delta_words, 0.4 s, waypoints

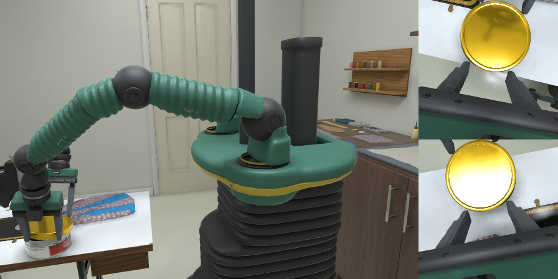R -506 441 920, -4 93 -36, -97 -12 -22, 70. L -475 442 787, -19 93 31, 97 12 23, 70. Base. Camera 520, -1 23 97, 100 3 0

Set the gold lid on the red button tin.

R left 8 near 2 tipaway 0 close 1 L left 6 tipaway 0 close 1 B500500500
